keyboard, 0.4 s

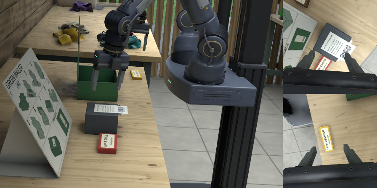R 14 489 2217, -3 100 -3, -100 -3 1, 73. L -78 476 1515, -12 99 7, 88 7 47, 80. Base. Camera 637, 3 31 95, 100 -9 0

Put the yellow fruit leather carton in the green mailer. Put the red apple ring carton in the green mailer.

R> d10 f72 w9 i1 q5 l1 L> d17 f18 s92 k4 e20 l5 z8
